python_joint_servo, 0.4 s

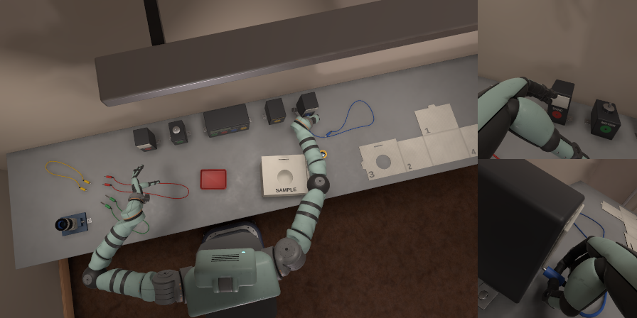R joints 71 58 -69 47 70 -77 135, 661 -539 35, 33 0 -95, 1 -100 0, 1, tips 15 29 90, 16 47 91, 5 38 52. L joints 29 76 -12 131 61 -68 133, 523 253 216, 45 -64 -62, -82 -57 0, 81, tips 13 10 103, 18 -89 104, 3 -89 105. Torso joints 204. Base. Camera 257 -75 1510, 19 -5 -98, -23 -97 0
right.servo_j([1.246, 1.017, -1.211, 0.819, 1.229, -1.343, 2.361])
right.gripper.move(0.001)
right.move_thumb(0.015, 0.029, 0.090)
right.move_index(0.016, 0.047, 0.091)
right.move_middle(0.005, 0.038, 0.052)
left.servo_j([0.509, 1.333, -0.205, 2.284, 1.068, -1.192, 2.313])
left.gripper.move(0.081)
left.move_thumb(0.013, 0.010, 0.103)
left.move_index(0.018, -0.089, 0.104)
left.move_middle(0.003, -0.089, 0.105)
torso.move(0.204)
base.move(0.000, 0.000, 0.000)

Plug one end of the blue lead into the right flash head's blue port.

right.servo_j([1.271, 0.954, -1.209, 0.703, 1.223, -1.310, 2.298])
right.gripper.move(0.000)
right.move_thumb(0.019, 0.054, 0.071)
right.move_index(0.022, 0.024, 0.071)
left.servo_j([0.517, 1.327, -0.214, 2.273, 1.068, -1.190, 2.305])
